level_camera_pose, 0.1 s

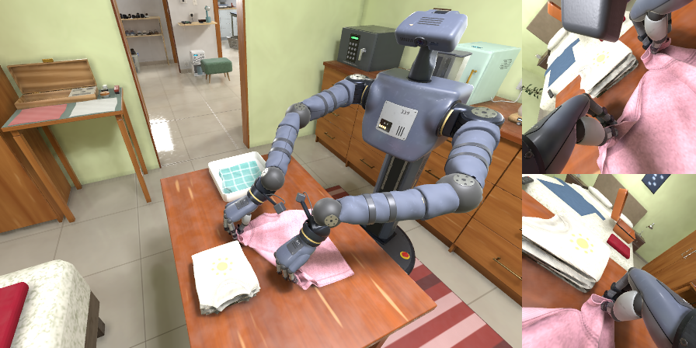R -83 647 540, -14 99 -5, -91 -15 -38, 0, tips 15 40 125, 22 51 126, 4 47 126, -12 47 122, -28 49 109. L 79 648 416, 10 99 3, 92 -11 38, 0, tips 17 -39 126, 23 -53 126, 7 -51 127, -13 -47 122, -28 -49 109. Base. Camera 679, 0 60 80, 100 0 0
R479662385486599495409485462000t500500500i500500500m500500500r500500500l500500500 L520662354510599503592489538000t500500500i500500500m500500500r500500500l500500500 B500500500

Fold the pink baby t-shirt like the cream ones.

R479662385486599495409485462001t504537480i497477488m501490494 L519659352507600502592492538000t504459478i496523489m498515492r500499500l500499500
